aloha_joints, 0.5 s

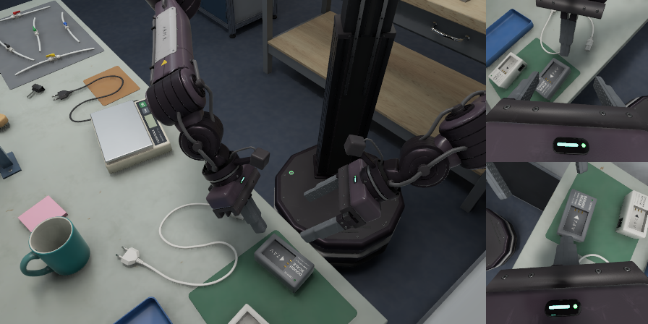R joints 37 56 -43 81 -61 -2 -159, 562 -285 68, 31 45 -84, 94 -30 19, 0. L joints 57 3 -67 56 -50 0 -161, 556 -191 103, 7 -77 -64, -97 11 -24, 95. Torso joints 792. Camera 929 -257 679, -65 -9 -76, -7 100 -6
[0.998, 0.060, -1.173, 0.981, -0.869, -0.002, -2.810, 0.86, 0.653, 0.978, -0.758, 1.413, -1.066, -0.029, -2.780, 0.00, 0.792]

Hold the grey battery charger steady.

[0.996, 0.059, -1.174, 0.980, -0.868, -0.002, -2.811, 0.86, 0.715, 0.838, -0.754, 1.326, -1.100, -0.175, -2.464, 0.43, 0.792]
